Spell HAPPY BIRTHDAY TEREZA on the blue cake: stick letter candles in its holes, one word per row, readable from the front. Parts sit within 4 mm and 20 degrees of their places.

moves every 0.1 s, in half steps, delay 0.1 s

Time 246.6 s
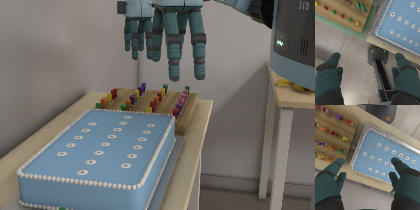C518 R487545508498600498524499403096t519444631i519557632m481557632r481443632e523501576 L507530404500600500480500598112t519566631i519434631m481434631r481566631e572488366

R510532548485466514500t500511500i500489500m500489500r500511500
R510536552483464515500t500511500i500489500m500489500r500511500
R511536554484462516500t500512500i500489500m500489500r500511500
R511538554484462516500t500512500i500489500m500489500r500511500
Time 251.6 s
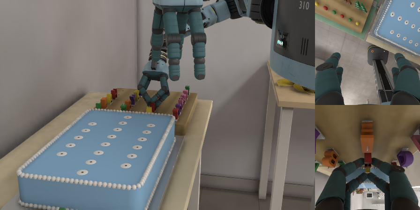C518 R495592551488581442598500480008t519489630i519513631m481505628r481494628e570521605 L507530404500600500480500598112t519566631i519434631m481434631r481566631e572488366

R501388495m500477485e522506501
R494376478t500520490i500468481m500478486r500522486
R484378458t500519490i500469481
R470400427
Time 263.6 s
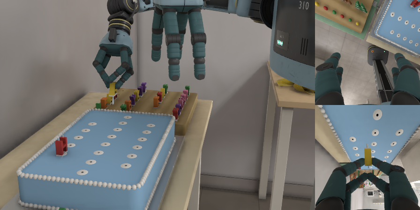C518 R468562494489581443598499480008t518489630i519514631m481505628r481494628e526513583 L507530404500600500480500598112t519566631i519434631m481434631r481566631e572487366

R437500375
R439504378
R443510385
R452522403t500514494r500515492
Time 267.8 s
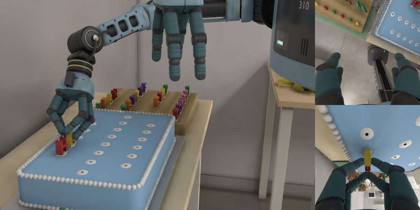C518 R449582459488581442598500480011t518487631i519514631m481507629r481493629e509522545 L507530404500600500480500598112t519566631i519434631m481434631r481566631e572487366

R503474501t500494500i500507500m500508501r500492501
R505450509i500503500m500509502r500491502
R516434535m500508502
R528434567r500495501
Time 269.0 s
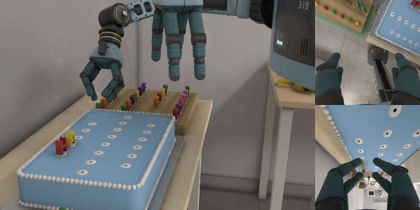C518 R464570497487580442598501479022t518481631i519520631m481519631r481481631e524516580 L507530404500600500480500598112t519566631i519434631m481434631r481566631e572487366

R555506639
R554504638
R554504638
R556504637
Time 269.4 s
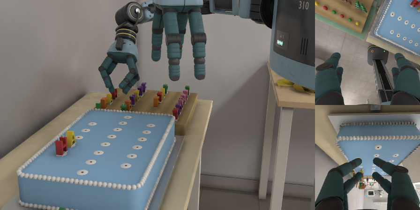C518 R473571519487580442598501479022t518481631i519520631m481519631r481481631e539517594 L507530404500600500480500598112t519566631i519434631m481434631r481566631e572487366

R556506637
R556504637
R554504638
R554504638e588508520
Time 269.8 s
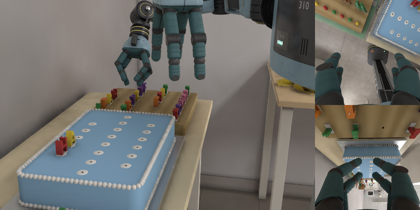C518 R481572541487580442598500479022t518481631i519520631m481519631r481481631e557518602 L507530404500600500480500598112t519566631i519434631m481434631r481566631e572487366

R554506638e583510514
R556506637e575510509
R556504637e568508504
R556504637e559506502
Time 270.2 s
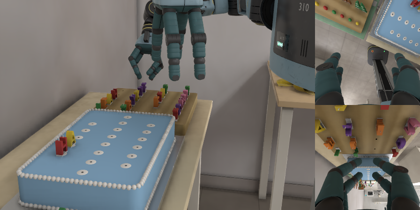C518 R490573563487581442598500479022t518481631i519520631m481519631r481481631e571519605 L507530404500600500480500598112t519566631i519434631m481434631r481566631e572488366

R555508635e547506500
R555516635e537504499
R553526629e525502499
R548536620e513502499
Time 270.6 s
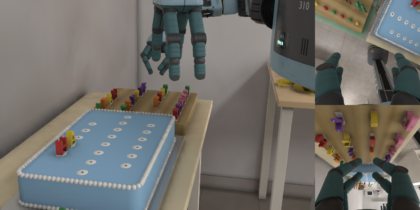C518 R499575585488580442598500479022t518481631i519520631m481519631r481481631e580520605 L507530404500600500480500598112t519566631i519434631m481434631r481566631e572487366

R541546601e500504500
R534550580
R525544557
R518536538
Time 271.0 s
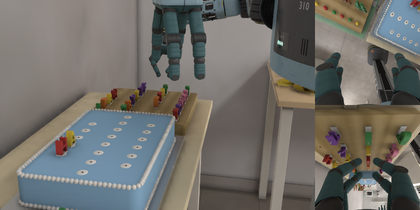C518 R505582601488580441598500479022t518481631i519520631m481519631r481481631e582521605 L507530405500600500480500598112t519566631i519434631m481434631r481566631e572488366

R512522521
hold
hold
hold
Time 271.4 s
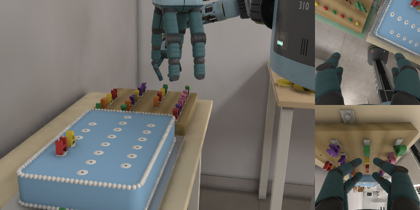C518 R507586604488581442598500480022t518481631i519520631m481519631r481481631e580521605 L507530404500600500480500598112t519566631i519434631m481434631r481566631e572488366

hold
R502498499
hold
R501498497
R501498495
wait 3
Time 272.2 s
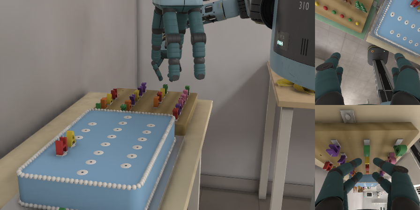C518 R507586604488581442598500480022t518481631i519520631m481519631r481481631e580521605 L507530404500600500480500598112t519566631i519434631m481434631r481566631e572488366

R502498499
hold
R502500499
R500514500
R500528500
R500538500
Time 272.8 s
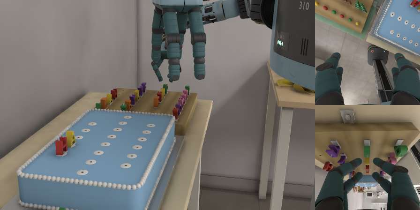C518 R506587604488581442598500480022t518481631i519520631m481519631r481481631e580521605 L507530404500600500480500598112t519566631i519434631m481434631r481566631e572488366

R502538499t501505500i500495500m500496500r500504500
R502526499
R502514499i500495500r500504500
R502506499t500505500i500495500m500496500r500504500
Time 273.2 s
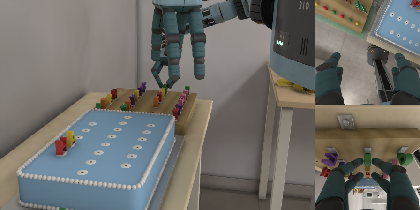C518 R506593604488581442598500480015t519485631i519516631m481516631r481483631e578521605 L507530405500600500480500598112t519566631i519434631m481434631r481566631e572488366

Ri500495500m500496500r500504500
Rt499500500i500499500r500504500
R502496499t500506497i500490496m500492497r500508497
R502474499t500517492i500474486m500477488r500523488
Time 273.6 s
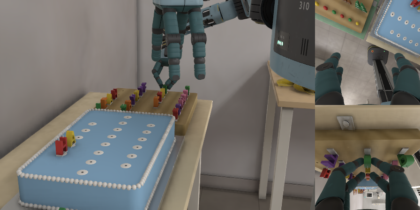C518 R506593604488581442598500480011t518486631i519514632m481512631r481488631e577521605 L507530404500600500480500598112t519566631i519434631m481434631r481566631e572488366

R501446497t500526485i500463475m500467477r500533477
R502410496t500524486i500465476m500473481r500527481e523500500
R501384490t500523488i500465478m500475483r500525483
R494372474t500521489i500466478m500476484r500524484
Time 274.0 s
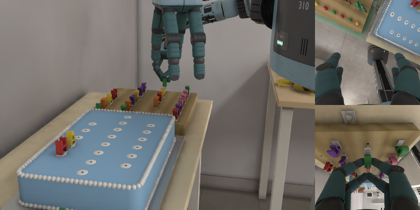C518 R506584604488581442598500479007t519489630i519512631m481505627r481495627e580521605 L507530405500600500480500598112t519566631i519434631m481434631r481566631e572487366

R485376451
R473402419
R461432391i500467479m500477485
R454462372e473498502
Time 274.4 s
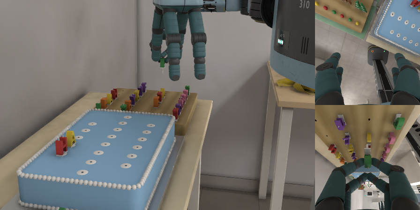C518 R503566596488581443598500479007t519489630i519512631m481505627r481495628e583519605 L507530404500600500480500598112t519566631i519434631m481434631r481566631e572487366

R449482363e463502501
R449492360e452500501
R448496359e443498499
R450498357
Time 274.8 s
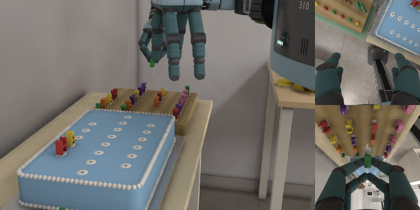C518 R494563575488581443598500480007t519489630i519512631m481505627r481495628e578519605 L507530404500600500480500598112t519566631i519434631m481434631r481566631e572487366

R450498357
R448498359
R448498359
R448500359
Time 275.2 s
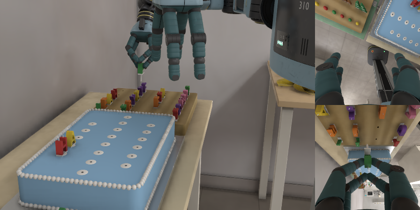C518 R485562552488581443598500480007t519489630i519512631m481505627r481495628e567518604 L507530404500600500480500598112t519566631i519434631m481434631r481566631e572487366

R448500359
R448498359
R450498357
R450498357e393488441 Le500500500
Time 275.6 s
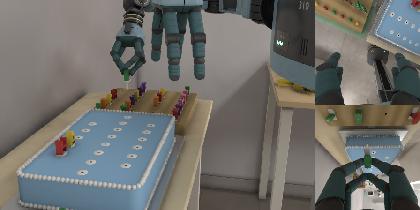C518 R476562530489581443598500480007t519489630i519512631m481505627r481495628e551517600 L507530404500600500480500598112t519566631i519434631m481434631r481566631e572487366

R448500359
R448500359
R448500359
R448498359
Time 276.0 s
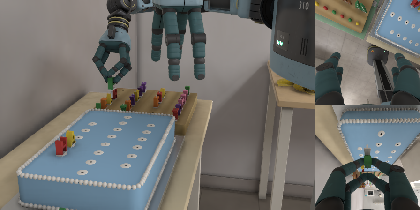C518 R466563507489581442598499480007t519489630i519512631m481505627r481495628e534515590 L507530404500600500480500598112t519566631i519434631m481434631r481566631e572487366

R449500360
R450502365t500520490i499466478r500523485
R453508370
R460520389
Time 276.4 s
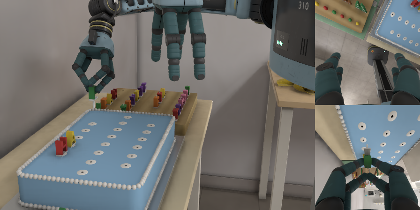C518 R458563485489581443598499480007t519489630i519512631m481505627r481495628e519515574 L507530404500600500480500598112t519566631i519434631m481434631r481566631e572487366

R468530412
R481536444
R490538471
R497526488
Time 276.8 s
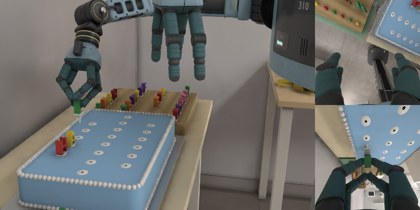C518 R452567471489581442598499480007t519489630i519512631m481505627r481495628e512517559 L507530404500600500480500598112t519566631i519434631m481434631r481566631e572487366

R501516497
hold
hold
hold
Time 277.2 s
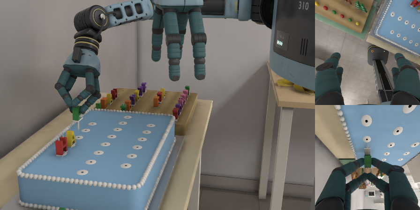C518 R452570470488581442598500480007t519489630i519512631m481505627r481495628e511518558 L507530404500600500480500598112t519566631i519434631m481434631r481566631e572487366

R501498502
R502506503
R503520505i499466478
R502528503i499466478
R501528497i499466478
R501524495i499466478
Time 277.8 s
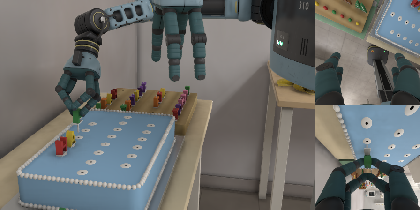C518 R452573471488581442598500480007t519489630i519512631m481505627r481495628e511519558 L507530404500600500480500598112t519566631i519434631m481434631r481566631e572487366

R501520497i499466478
R501514502i499466478
Ri499466478e501498497
Ri499466478 Le496502500
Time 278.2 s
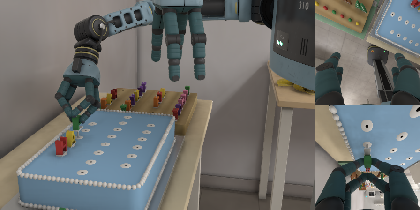C518 R451576470488581442598500480007t519489630i519512631m481505627r481495628e511521557 L507530404500600500480500598112t519566631i519434631m481434631r481566631e572487366

Ri499466478
Ri499466478
R503498501i499466478
R503500501i499466478
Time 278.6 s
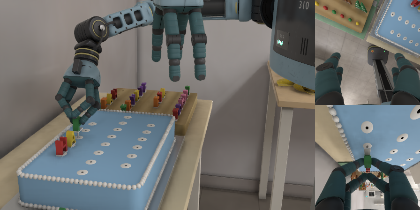C518 R451577470488581442598500480007t519489630i519512631m481505627r481495628e511521557 L507530404500600500480500598112t519566631i519434631m481434631r481566631e572488366

R503514501i498466478
R503528501i498466478
R503534501i498466478
R503530501t500515494i499473485m500483490r500518490
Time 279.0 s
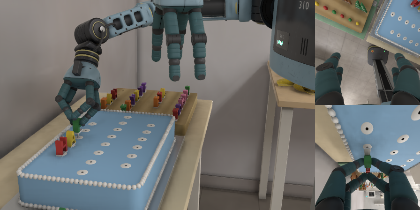C518 R452579470488581442598500480007t518489630i519512631m481505627r481495628e511522556 L507530404500600500480500598112t519566631i519434631m481434631r481566631e572488366

R503514501t500505498i499490496m500494497r500506497
R503502501t500499500i500501500m500501500r500499500
R503500501t500497500i500503500m500503500r500497500
R502496499t500496500i500505500m500504500r500496500
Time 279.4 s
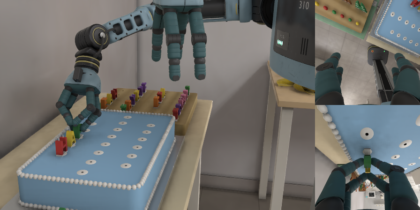C518 R452582470488581442598500480009t518487630i519513631m481506628r481494628e511523556 L507530404500600500480500598112t519566631i519434631m481434631r481566631e572488366

R503476501
R506452506m500504500r500496500
R517436529t500498500i500502500m500506502r500494502
R534434557m500507502r500493502
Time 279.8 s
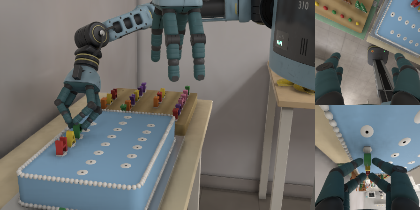C518 R452579470488581442598500480018t518483630i519517631m481510628r481490628e511522557 L506530404500600500480500598112t519566631i519434631m481434631r481566631e572488366

R551450586m500507502r500494502
R562472608t500499501m500505502r500495502e552482607
R569490620e564490611
R571500623m500502501e573498608
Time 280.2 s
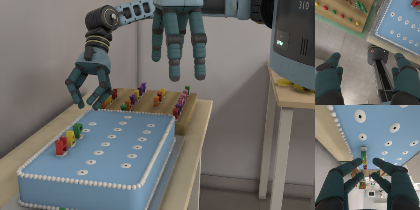C518 R458570481487581442598501479020t518482631i519519631m481517630r481483630e517517570 L507530404500600500480500598112t519566631i519434631m481434631r481566631e572488366

R574502624t500499500e582502603
R574504624e590504593
R574504624
R571504623
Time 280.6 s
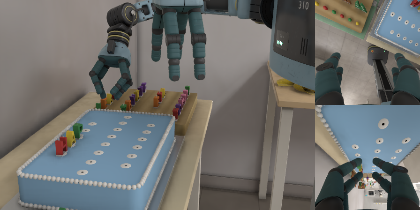C518 R469570501487581442598501479021t518481631i519519631m481518631r481482631e530517587 L507530404500600500480500598112t519566631i519434631m481434631r481566631e572488366

R571506623
R571506623
R574506624
R574504624
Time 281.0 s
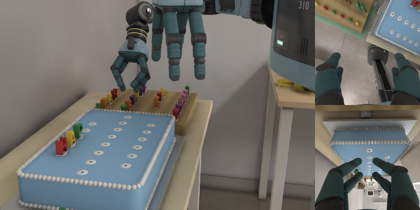C518 R481571521487581442598501479022t518481631i519519631m481519631r481481631e549518599 L507530404500600500480500598112t519566631i519434631m481434631r481566631e572488366

R574504624
R573504622e615506518
R571504623e611506511
R573504622e604506503
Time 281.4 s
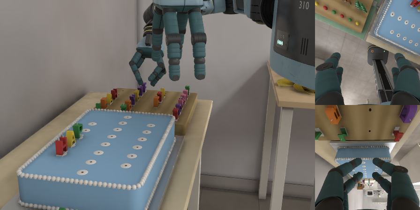C518 R492572541487581442598500479022t518481631i519519631m481519631r481481631e569518605 L507530404500600500480500598112t519566631i519434631m481434631r481566631e572488366

R573504622e600508496
R573504622
R573504622
R573508622
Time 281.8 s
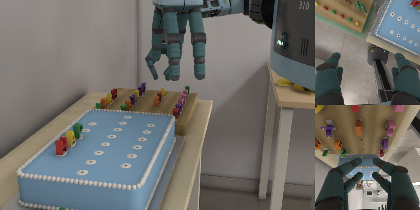C518 R504573561487580442598500479022t518481631i519519631m481519631r481481631e586519604 L507530404500600500480500598112t519566631i519434631m481434631r481566631e572488366

R573512622
R572518620e552502485
R569528615e539504488
R562536605e527506491
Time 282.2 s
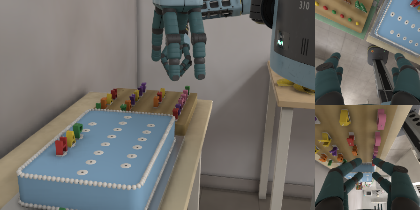C518 R515574580487580442598500479022t518481631i519519631m481519631r481481631e597519602 L507530404500600500480500598112t519566631i519434631m481434631r481566631e572488366

R552544588e511508496
R542548570
R530544550
R522536533
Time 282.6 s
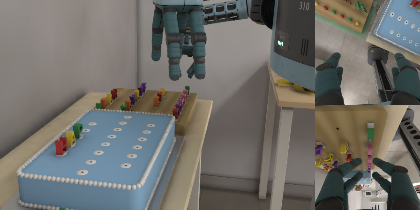C518 R524581595488580442598500479022t518481631i519519631m481519631r481481631e601521601 L507530404500600500480500598112t519566631i519434631m481434631r481566631e572488366

R515520517
R510510508
hold
hold
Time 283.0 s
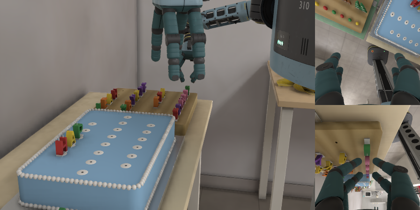C518 R527586600488580442598500480022t518481631i519519631m481519631r481481631e601521601 L507530404500600500480500598112t519566631i519434631m481434631r481566631e572488366

hold
R499514498
R497528499
R497538499
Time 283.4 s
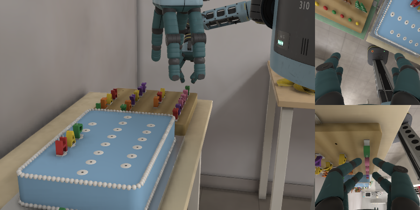C518 R527587600488581442598500480022t518481631i519519631m481519631r481481631e600521601 L507530404500600500480500598112t519566631i519434631m481434631r481566631e572488366

R500536500t500505500i500496500m500495500r500505500
R502526499
R502516499t500505500i500496500r500505500
Rt500505500i500496500m500495500r500505500
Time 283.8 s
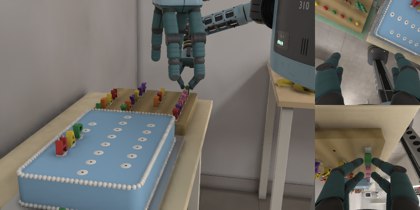C518 R526592600488581442598500480015t518485631i519516631m481515631r481485631e598522601 L507530405500600500480500598112t519566631i519434631m481434631r481566631e572488366

Rt500504500i500496500
Rt500505498i500493497m500493497r500508497
R502496499t500515492i500476488m500478488r500523487
R503476498t500523486i500465477m500468478r500533477
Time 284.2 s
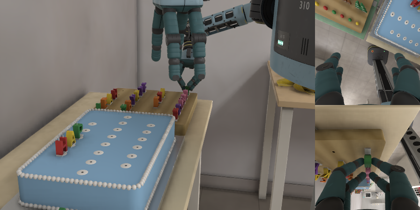C518 R526593600488581442598500480010t518488631i519514631m481509630r481491630e598522602 L507530404500600500480500598112t519566631i519434631m481434631r481566631e572488366

R503448498t500520489i500469481m500476484r500524483e516496495
R502414496t500519490m500477485r500523485e522490494
R499388494t500519490i500468480m500476484r500524484e518488494
R490376480t500520490i500467480r500525484e516484495
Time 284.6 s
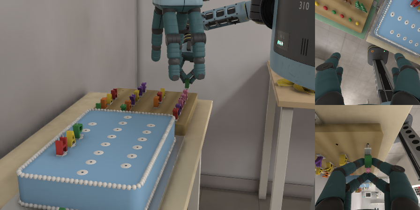C518 R526585600488581443598500479007t518489630i519513630m481505628r481495628e600521601 L507530404500600500480500598112t519566631i519434631m481434631r481566631e572488366

R478376459m500475484
R464400431
R448426405
R437458386t500519490i500468481m500476485r500524484
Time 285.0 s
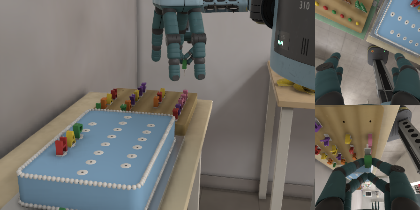C518 R522566593488581443598500479007t518489630i519513630m481505628r481495628e602518600 L507530404500600500480500598112t519566631i519434631m481434631r481566631e571488366

R432480378e452498517
R430492374t500518491i500469482m500477486r500523485e440500517
R430496374e431502518
R430498374e421500517
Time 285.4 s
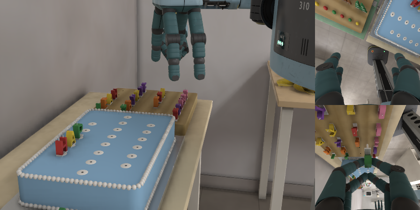C518 R510563574489581443598500480007t518489630i519513630m481505628r481495628e594517603 L507530404500600500480500598112t519566631i519434631m481434631r481566631e571488366

R429498372e409500512
R429498372e402500507
R429498372i500470482m500478486r500522486
R429498372
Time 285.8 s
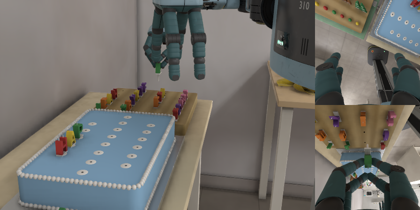C518 R498563554489581443598499480007t518489630i519513630m481505628r481495628e581517605 L507530404500600500480500598112t519566631i519434631m481434631r481566631e572488366

R429498372
R429498372
R430498371
R429500372
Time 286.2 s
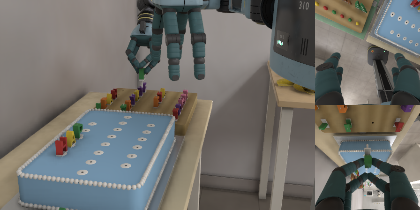C518 R486563535489581443598499480007t518489630i519513630m481505628r481495628e562517603 L507530404500600500480500598112t519566631i519434631m481434631r481566631e572488366

R429498372
R429498372e381500436
R429498372e385498424
R429498372e391496414
